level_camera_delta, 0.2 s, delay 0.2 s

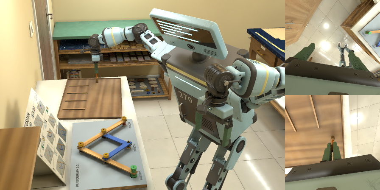R -287 978 2140, 0 100 0, -15 0 99, 6. L 239 678 994, 0 100 0, -61 0 79, 110. Base. Camera 1067, 1 47 88, 100 -1 0

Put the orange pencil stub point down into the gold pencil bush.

R517430448500500500494 L500500500 B500500500
